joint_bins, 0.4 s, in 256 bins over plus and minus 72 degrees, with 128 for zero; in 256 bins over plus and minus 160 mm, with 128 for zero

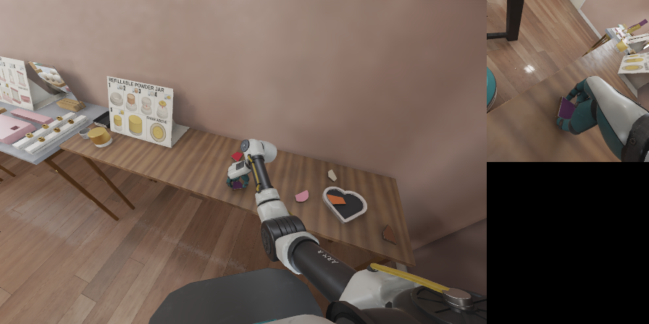R joints 35 -7 67 30 -91 -74, 537 -69 19, 0 0 -100, 17 99 0, 26, tips 15 18 124, 15 74 126, 6 43 71, -10 40 63, -21 39 57. Torso joints 391. Base. Camera 78 -16 691, 66 -11 -75, -17 -99 0

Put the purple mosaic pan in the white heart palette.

124 134 148 134 115 136 30 128 128 128 128 128 128 128 128 124 128 129 125 128 129 126 128 128 128 128
